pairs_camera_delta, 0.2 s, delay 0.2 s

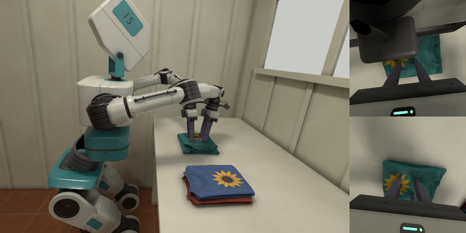R 152 117 1037, -23 93 27, 13 30 -94, 44. L 86 114 1027, 5 95 31, 13 30 -95, 45. Base. Camera 434, 9 -95 -29

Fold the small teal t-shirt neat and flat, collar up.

R: position x=+12 y=+3 z=-2 rotation rx=+0.1 ry=+1.0 rz=-3.1 grip=+16 | L: position x=-11 y=+2 z=-5 rotation rx=-0.5 ry=-1.0 rz=+3.0 grip=+15 | base forward=+0 left=+0 turn_left=+0.0
